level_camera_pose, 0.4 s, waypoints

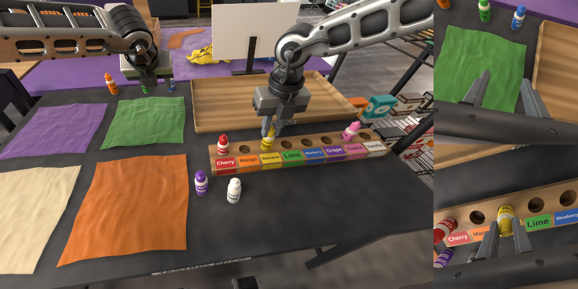R 141 336 349, 0 100 0, 99 0 14, 22. L -172 282 489, -9 82 57, 99 1 14, 51. Base. Head -8 48. Camera 429, 0 74 67, 100 0 0
R535584337500600500599500514022 L457570372491582557599501514051 B500500500 E500500

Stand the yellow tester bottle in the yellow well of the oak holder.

R535587337500600500599500514016 E499499
